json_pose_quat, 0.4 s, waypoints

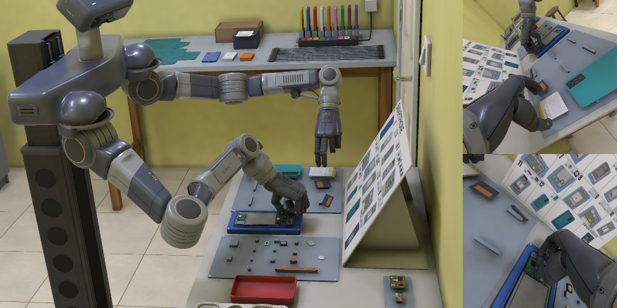R 524 -21 12, 2 1 -100, 100 7 2, 0, tips 17 40 105, 20 51 107, 6 44 70, -10 40 62, -21 40 56. L 590 258 58, 0 -3 -100, 5 100 -3, 65, tips 15 -7 124, 24 -87 126, 6 -87 125, -10 -41 66, -22 -39 60. Base. Camera 700 -1602 895, -19 90 -40, 98 17 -8
{"right": {"position": [0.524, -0.021, 0.012], "rotation": [0.005, 0.683, 0.731, 0.011], "gripper": 0.000, "thumb": [0.017, 0.040, 0.105], "index": [0.020, 0.051, 0.107], "middle": [0.006, 0.044, 0.070], "ring": [-0.010, 0.040, 0.062], "little": [-0.021, 0.040, 0.056]}, "left": {"position": [0.590, 0.258, 0.058], "rotation": [0.001, -0.024, -1.000, 0.013], "gripper": 0.065, "thumb": [0.015, -0.007, 0.124], "index": [0.024, -0.087, 0.126], "middle": [0.006, -0.087, 0.125], "ring": [-0.010, -0.041, 0.066], "little": [-0.022, -0.039, 0.060]}, "base": [0.000, 0.000, 0.000]}

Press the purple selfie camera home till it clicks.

{"right": {"position": [0.523, -0.021, 0.010], "rotation": [0.004, 0.683, 0.731, 0.008], "gripper": 0.001, "thumb": [0.020, 0.054, 0.097], "index": [0.023, 0.038, 0.099], "middle": [0.006, 0.044, 0.069], "ring": [-0.010, 0.041, 0.060], "little": [-0.021, 0.040, 0.055]}, "left": {"position": [0.591, 0.259, 0.058], "rotation": [0.001, -0.024, -1.000, 0.012], "gripper": 0.066, "thumb": [0.015, -0.006, 0.124], "middle": [0.006, -0.088, 0.125], "little": [-0.021, -0.039, 0.060]}}
